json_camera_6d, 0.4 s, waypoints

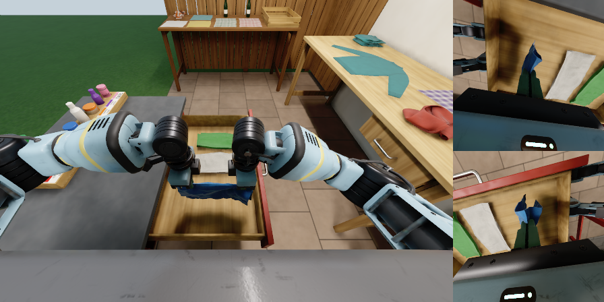R 50 108 485, 1 65 76, 1 76 -65, 2. L -118 105 486, 0 65 76, 0 -76 65, 2. Base. Head 0 52. Camera 1297, 0 -62 -79
{"right": {"position": [0.050, 0.108, 0.485], "rotation": [1.000, -0.014, -0.001, 0.010, 0.756, -0.655], "gripper": 0.002}, "left": {"position": [-0.118, 0.105, 0.486], "rotation": [-1.000, 0.004, 0.000, -0.003, -0.761, 0.649], "gripper": 0.002}, "base": [0.000, 0.000, 0.000], "head": [-0.001, 0.908]}

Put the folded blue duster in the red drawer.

{"right": {"position": [0.050, 0.136, 0.549], "rotation": [1.000, -0.014, -0.001, 0.009, 0.702, -0.712], "gripper": 0.000}, "left": {"position": [-0.118, 0.132, 0.551], "rotation": [-1.000, 0.008, 0.001, -0.004, -0.709, 0.705], "gripper": 0.000}, "base": [0.000, 0.000, 0.000], "head": [-0.001, 0.908]}
